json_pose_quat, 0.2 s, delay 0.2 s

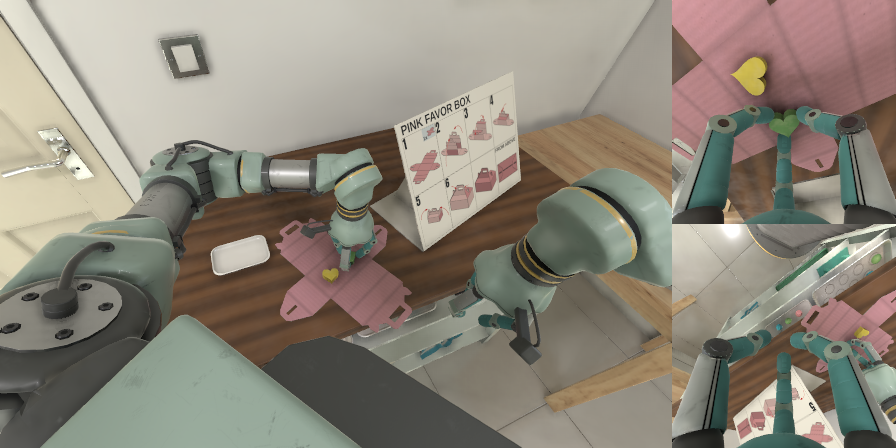R 383 -17 151, 3 17 -99, 17 97 17, 24, tips 0 -25 147, 15 9 147, -15 9 147. L 444 237 22, 0 0 -100, 19 98 0, 30, tips 0 25 146, 19 -10 145, -20 -11 146. Base. Head 33 49. Camera 92 44 591, 55 36 -75, 54 -84 0
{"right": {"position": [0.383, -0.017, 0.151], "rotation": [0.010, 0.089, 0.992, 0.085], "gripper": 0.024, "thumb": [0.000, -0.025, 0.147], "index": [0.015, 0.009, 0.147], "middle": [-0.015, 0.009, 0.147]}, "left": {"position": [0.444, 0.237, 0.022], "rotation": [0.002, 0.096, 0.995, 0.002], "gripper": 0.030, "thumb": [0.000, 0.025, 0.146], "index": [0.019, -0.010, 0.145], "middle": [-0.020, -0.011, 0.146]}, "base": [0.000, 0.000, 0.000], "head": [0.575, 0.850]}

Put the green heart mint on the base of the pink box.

{"right": {"position": [0.383, -0.013, 0.148], "rotation": [0.009, 0.092, 0.992, 0.088], "gripper": 0.006, "thumb": [0.000, -0.016, 0.146], "index": [0.012, 0.007, 0.147], "middle": [-0.013, 0.007, 0.147]}, "left": {"position": [0.445, 0.236, 0.019], "rotation": [0.003, 0.096, 0.995, 0.002], "gripper": 0.015, "thumb": [0.000, 0.016, 0.143], "index": [0.014, -0.004, 0.143], "middle": [-0.012, -0.004, 0.142]}}
